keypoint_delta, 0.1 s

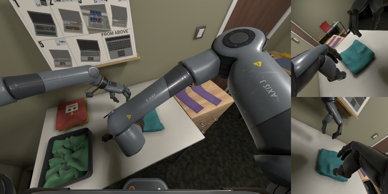R -48 486 259, 2 98 21, 9 -21 97, 40, tips 17 19 124, 26 75 125, 6 75 125, -15 74 121. L -137 491 408, 13 99 2, -98 14 -12, 40, tips 17 -18 123, 26 -75 125, 6 -75 125, -15 -74 121. Base. Head 0 49. Camera 640, 0 75 66, 100 0 0

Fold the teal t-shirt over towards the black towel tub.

R518501502503498507490500495t500505500i500497500m500498500r500499500 L513502504505498500493501499t500496500i500503500m500502500r500502500 B500500500
